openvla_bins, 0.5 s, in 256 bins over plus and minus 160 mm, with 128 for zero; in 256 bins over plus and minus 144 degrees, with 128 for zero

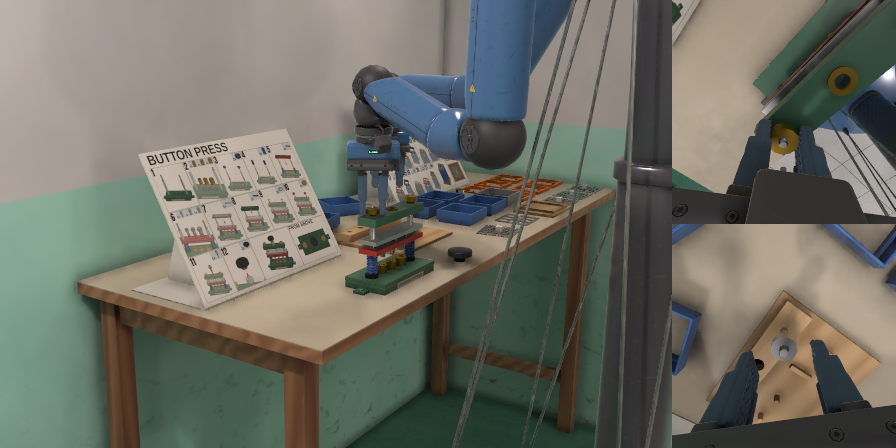R 124 -103 1975, 0 97 24, 98 -5 19, 50. L 68 -32 1521, 0 97 25, 100 1 -3, 25. Base. Camera 502, 0 -97 -25

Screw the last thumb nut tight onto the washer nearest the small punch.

128 128 128 128 128 128 135 128 128 129 128 183 142 44 128 128 128
